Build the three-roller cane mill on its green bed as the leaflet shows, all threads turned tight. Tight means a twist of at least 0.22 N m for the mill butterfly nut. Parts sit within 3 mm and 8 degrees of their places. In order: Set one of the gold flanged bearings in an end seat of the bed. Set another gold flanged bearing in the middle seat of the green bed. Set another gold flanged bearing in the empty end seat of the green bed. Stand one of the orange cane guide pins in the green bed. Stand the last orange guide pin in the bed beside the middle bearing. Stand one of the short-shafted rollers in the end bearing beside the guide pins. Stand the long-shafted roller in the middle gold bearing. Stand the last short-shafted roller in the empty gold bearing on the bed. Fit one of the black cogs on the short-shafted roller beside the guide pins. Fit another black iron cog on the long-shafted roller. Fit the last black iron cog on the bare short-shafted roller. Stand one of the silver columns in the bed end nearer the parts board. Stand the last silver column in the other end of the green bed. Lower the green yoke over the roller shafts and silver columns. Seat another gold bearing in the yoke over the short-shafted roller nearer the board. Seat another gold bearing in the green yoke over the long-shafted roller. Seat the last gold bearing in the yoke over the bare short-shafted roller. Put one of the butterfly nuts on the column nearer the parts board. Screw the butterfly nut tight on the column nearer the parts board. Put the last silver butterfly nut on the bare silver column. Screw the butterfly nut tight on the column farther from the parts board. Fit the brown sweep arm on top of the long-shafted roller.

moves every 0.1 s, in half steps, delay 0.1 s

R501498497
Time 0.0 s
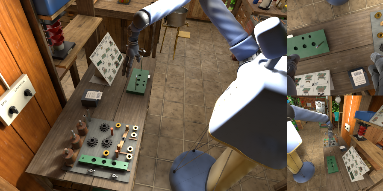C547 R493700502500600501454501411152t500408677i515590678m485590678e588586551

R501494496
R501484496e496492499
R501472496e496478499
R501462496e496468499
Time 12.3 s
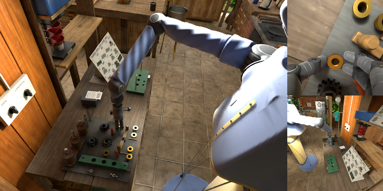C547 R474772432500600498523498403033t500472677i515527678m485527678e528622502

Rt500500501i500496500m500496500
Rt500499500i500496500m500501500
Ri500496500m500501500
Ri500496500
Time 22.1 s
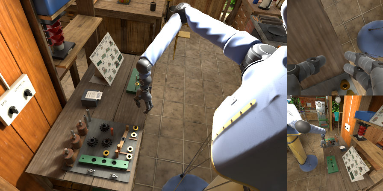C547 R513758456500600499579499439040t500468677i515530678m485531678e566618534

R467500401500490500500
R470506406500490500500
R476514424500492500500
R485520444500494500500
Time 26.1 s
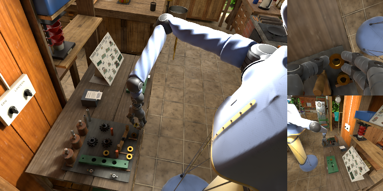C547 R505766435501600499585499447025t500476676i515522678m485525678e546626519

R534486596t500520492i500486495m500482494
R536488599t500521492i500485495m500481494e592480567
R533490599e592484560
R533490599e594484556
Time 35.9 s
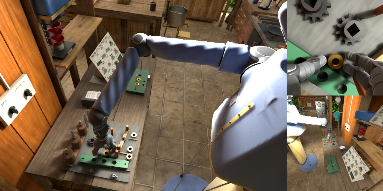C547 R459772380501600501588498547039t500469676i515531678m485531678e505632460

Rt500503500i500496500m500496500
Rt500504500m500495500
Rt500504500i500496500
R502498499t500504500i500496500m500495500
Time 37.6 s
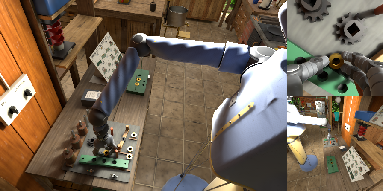C547 R459772380501600501588498547025t500475676i515522677m485524678e505632460

R502464499
R503440508
R505420521t500515495i500490497e510444532
R505416548t500517494i500488496m500485495
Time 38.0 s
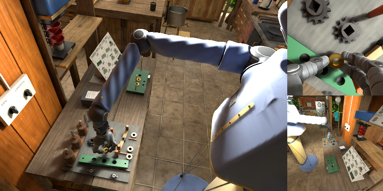C547 R459763381501600501588499547025t500475676i515522677m485524678e505627462

R508430573499500498500t500519492i500486495m500483494
R510452594t500520492
R507466603
R506482606e542480573
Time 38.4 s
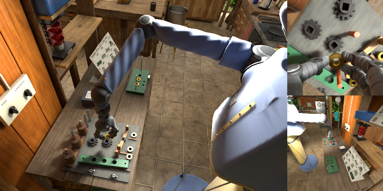C547 R461750398501600500588499547025t500476676i515522677m485524678e512616477

R508490605e544482572
R509496606e545488566
R507500607
R509506606
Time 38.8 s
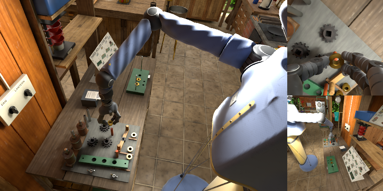C547 R462749422502600500588498547025t500476676i515522677m485524678e522611493

R507500607
R509504606
R510504608500500500500e550498553
R510504608e547496550
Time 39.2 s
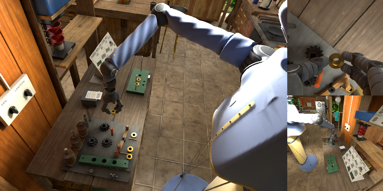C547 R464750446502600500588498547025t500476676i515522677m485524678e533611506

R512502607e549498549
R514500606e550498546
R519506607e546502541
R517500608
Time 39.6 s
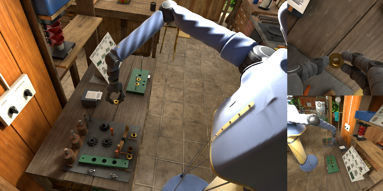C547 R467751474502600499588498547025t500476676i515522677m485524678e547609520

R521504605
R524506603
R527502604
R530502604
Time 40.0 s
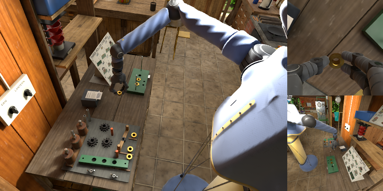C547 R472753497502600499588498547025t500476676i515522677m485524678e558609528

R531502603e555522537
R536500602500500500500e556528534
R542504600e550516529
R543502599
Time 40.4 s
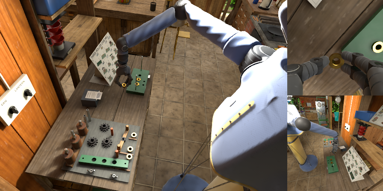C547 R478754517503600499588498547025t500476676i515522677m485524678e568612534

R545502595
R551502596e553520526
R556502593e560530529
R560504592e557526526
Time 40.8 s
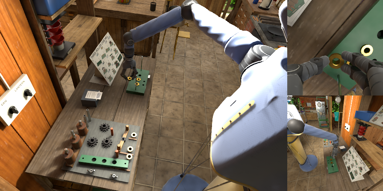C547 R489755539503600499588498547025t500476676i515522677m485524678e580613540

R562504588e549514521
R563502583e544504518
R565506574e542506514
R552514556e528514512
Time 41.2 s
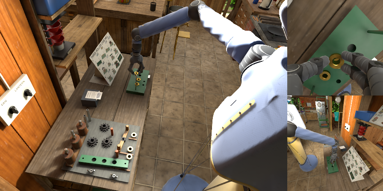C547 R502758558503600499588498547025t500476676i515522677m485524678e593616546

R537520538500500500500e513520505
R520522518e496516501
R508520504
R500510497
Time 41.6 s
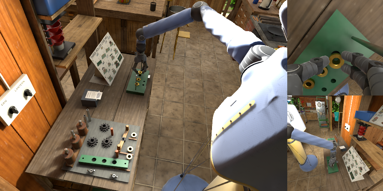C547 R509763566503600498588498547025t500476676i515522677m485524678e598618547

R502502496
hold
hold
hold
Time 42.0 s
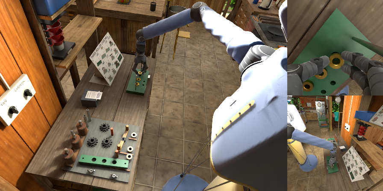C547 R509764566503600498588498547025t500476676i515522677m485524678e598619547

hold
R499496496
R499494496
hold
hold
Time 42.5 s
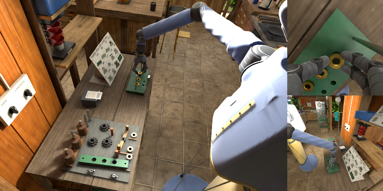C547 R509764566503600498588498547025t500476676i515522677m485524678e598619547

hold
R502498496t500519493i500485495m500482493
R502502496500500497500
R502504499502500496500
R500506497
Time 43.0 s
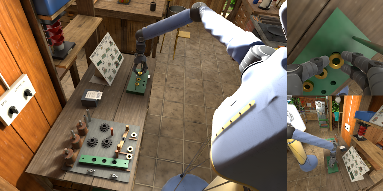C547 R509765566504600499588497547025t500476676i515522677m485523678e596619547

R503506498
R503504498
R502504499
R500506497
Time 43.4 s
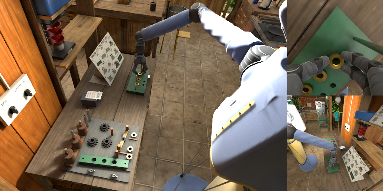C547 R509767566505600499588496547025t500476676i515522677m485523678e595620546

R502504496
hold
hold
Rt500514495i500489496m500487496
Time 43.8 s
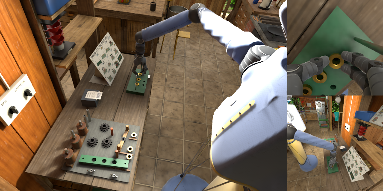C547 R509768566504600499588497547024t500476676i515522677m485523678e595621546

Rt500505499i500496499m500496499
Rt500499500i500501500m500501500
Rt500498500i500502500m500502500
Rt500496500i500502500m500502500
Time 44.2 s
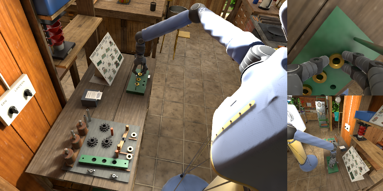C547 R509768566504600499588497547028t500475676i515524678m485525678e595621546

Ri500502499m500502499
Rt500496500
Ri500501500m500501500
R500496497t500497500
R500482497t500497501
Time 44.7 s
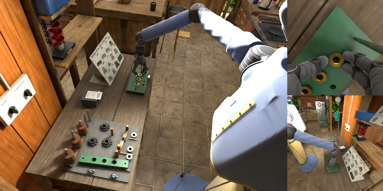C547 R509768566504600499588496547032t500472675i515526677m485527678e595621546

R497468492
R477464475t500500501i500501500m500501500
R453468455
R437476435502500499500t500500501i500502500
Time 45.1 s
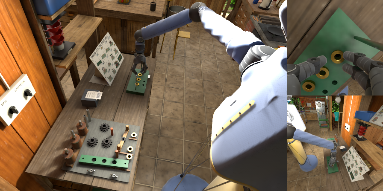C547 R507763564504600499588497547035t500470676i515527677m485528678e595619546

R430482422
R433486415i500501501e430500474
R439484413t500505500i500497501m500496500
R444484410t500506499i500496500m500495500
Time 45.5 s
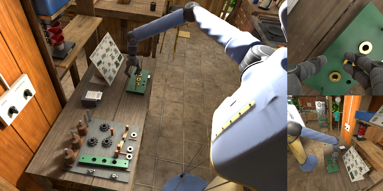C547 R490759546505600500588496547036t500470677i515529678m485529678e580617541

R449486407502500499500t500506500i500495500m500495500
R453486403t500501500i500499500m500499500
R457486401t500506498i500495499m500496499
R463486399t500501500i500497500m500498500e448500471
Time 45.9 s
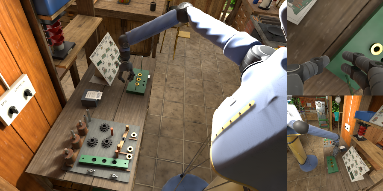C547 R480757529505600501588495547026t500476677i515525678m485524678e571617536

R467484398t500504499i500497499m500497499e448496471
R470484396t500508497i500494498m500494498
R476486394t500499500i500500501m500500501
R481486393502500499500i500501501m500501501
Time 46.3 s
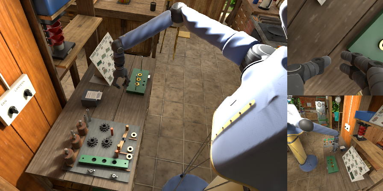C547 R472754507505600501588495547017t500481675i515520677m485520677e561616530

R484486394
R485486393t500498501
R490486392499500498500t500499501e452500463
R493486393
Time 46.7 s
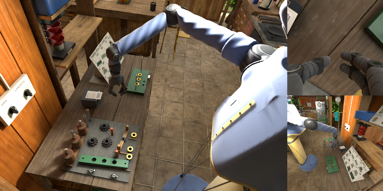C547 R468752481506600502588494547021t500477676i515521678m485521678e548616521

R493486393
R493484393502500499500
R494486391
R496488390e448502451
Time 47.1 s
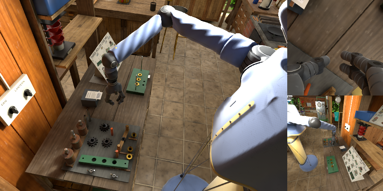C547 R466750461506600503588493547022t500477677i515521678m485521678e541616515

R499486391
R497486392
R498488394
R496490395500500497500e444486432
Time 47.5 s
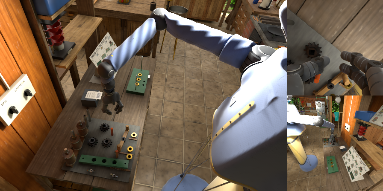C547 R465747438506600503588493547022t500477677i515521678m485521678e530617504

R496492400e444472424
R495502420e458486441
R496514446e476512466
R500520476
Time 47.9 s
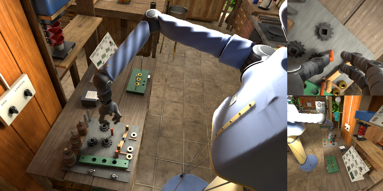C547 R464747417507600504588492547022t500477677i515521678m485521678e519613489

R503520493
R502512499
hold
hold
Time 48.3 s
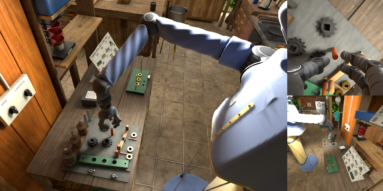C547 R463751414507600503588492547022t500477677i515521678m485521678e517616487

hold
hold
hold
hold
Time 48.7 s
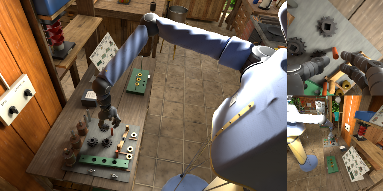C547 R463751414507600503588492547022t500477677i515521678m485521678e517616487

R504498499
hold
hold
R500498497
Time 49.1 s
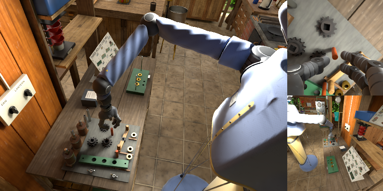C547 R464751414507600503588492547022t500477677i515521678m485521678e518616487

hold
R500508497
R500526497
R499542496501498502500
R499548498
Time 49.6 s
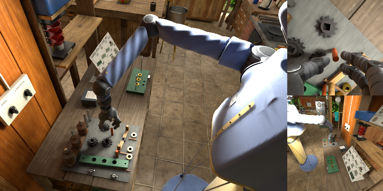C547 R463757414507600504588492547022t500477677i515521678m485521678e517620486

R500542497
R503532498
R503518498
hold
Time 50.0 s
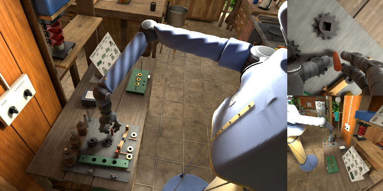C547 R463764414507600504588492548022t500477677i515521678m485521678e516625485

hold
Rt500505500i500496500m500496500
Ri500495500
Rt500505500i500495500m500495500
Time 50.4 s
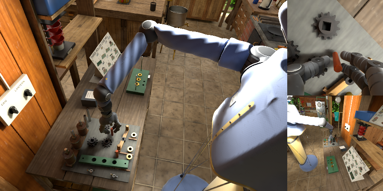C547 R463765414507600504588492548017t500479677i515519678m485519678e516625485

Rt500505500i500495500m500495500
Rt500505500i500495500m500495500
Rt500505500i500495500m500495500
Rt500501500i500495500m500499500
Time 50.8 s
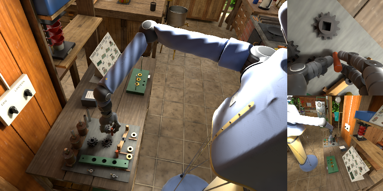C547 R463765414507600504588492548006t500485677i515513678m485514678e516625485

Ri500495500m500501500
Rt500502499i500499499m500498499
Rt500507498i500499499m500495499
R500498497t500509496i500497498m500493497
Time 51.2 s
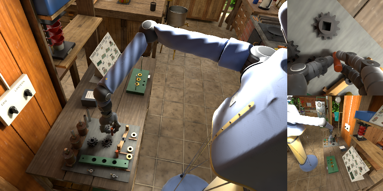C547 R463765414507600504588492548004t500486677i515510678m485514678e516625485

Rt500508497
Ri500495498
Rm500494498
hold
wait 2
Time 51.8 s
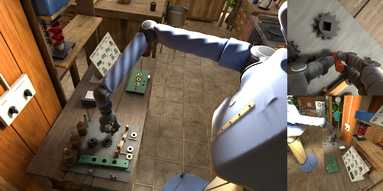C547 R463765414507600504588492548001t500488676i515510678m485512678e516626485

R502482499
R504466502
R524460520
R544460542
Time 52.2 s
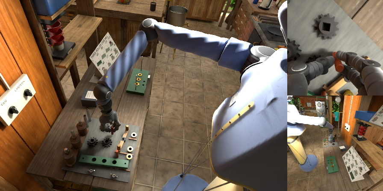C547 R464761415506600504588493548001t500488676i515510678m485512678e517623486

R561466562t500508497i500494498m500493498
R566470573500502497500t500509496
R567474577m500492497e557472570
R564474577t500509496i500493497e560470568
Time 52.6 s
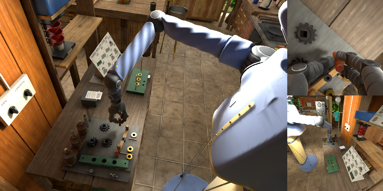C547 R477754430507600504588492547000t500488676i515510678m485512678e527618500

R562474581e568476572
R559474583e573480568
R558478586
R556476586
